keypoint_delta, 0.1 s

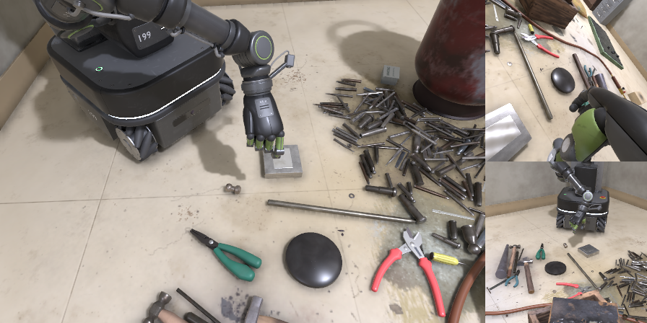R 42 523 478, -7 99 9, 28 10 -96, 36, tips 18 16 101, 19 85 101, 6 50 71, -12 46 63, -26 44 58. Camera 672, -3 77 63, 100 3 0

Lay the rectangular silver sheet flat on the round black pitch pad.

R514511505484496510504503510t500500500i500500500m500500500r500500500l500500500
